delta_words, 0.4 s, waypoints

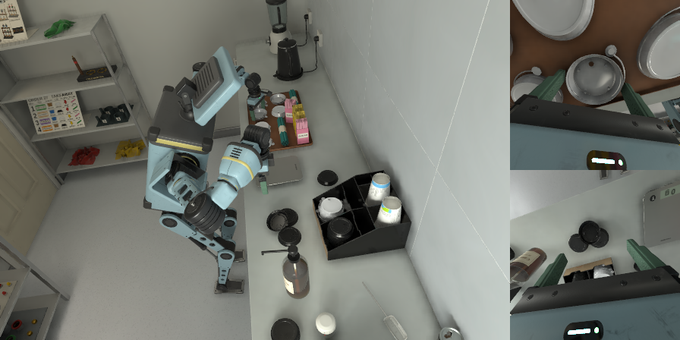R -101 918 894, -1 100 0, 0 0 100, 110. L -150 1140 1647, 0 100 -1, -50 0 -87, 104. Base. Camera 1165, -10 69 72, 99 15 0

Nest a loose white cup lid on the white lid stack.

R right 0 L down 3 tipaway 0
